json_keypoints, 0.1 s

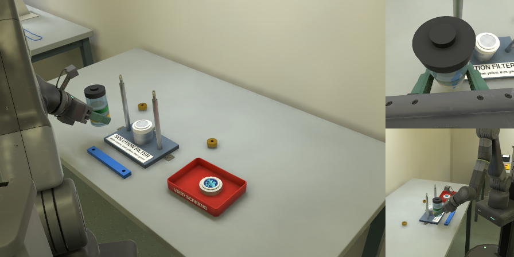R 547 -46 92, 46 -61 -65, -80 -60 0, 55. Camera -444 -193 668, 83 -10 -55, -14 -99 -4
{"arm": {"points": [492.5, 27.1, 169.3, 577.6, -23.7, 91.8, 517.2, -68.9, 91.9]}}

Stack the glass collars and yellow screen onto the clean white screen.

{"arm": {"points": [475.0, -9.6, 179.3, 556.0, -63.8, 101.9, 503.5, -102.9, 102.1]}}
